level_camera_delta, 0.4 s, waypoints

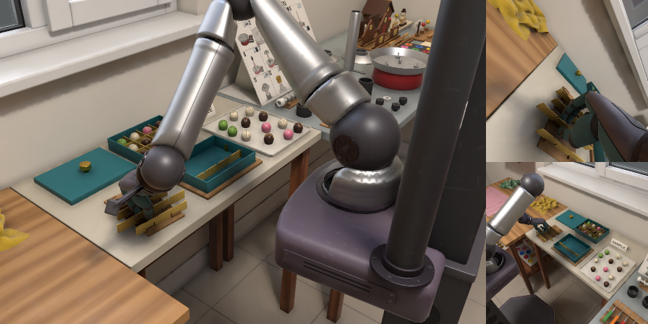R -204 642 841, 10 96 26, -72 -12 69, 12, tips 15 33 124, 23 60 125, 7 61 125, -10 40 66, -22 39 59. Camera 1430, 1 52 85, 100 -2 0

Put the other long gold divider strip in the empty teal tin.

R500500500500500500488t500508500i500492500m500493500r500500499l500500500
